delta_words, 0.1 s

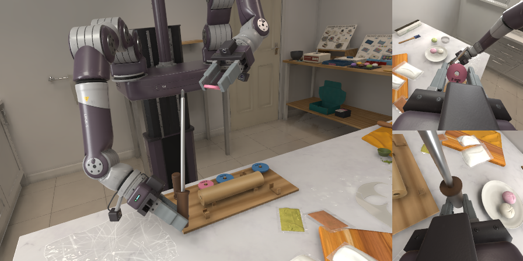R -70 407 475, 76 60 -24, 1 -38 -93, 26. L 31 137 634, -58 47 -66, -74 3 67, 48. Base. Camera 1387, -3 37 93, 100 9 0

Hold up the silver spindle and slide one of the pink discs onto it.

R right 0 tipaway 0 close 26 L left 22 up 27 near 15 tipnear 5 cw 10 tipright 7 close 10 B500500500
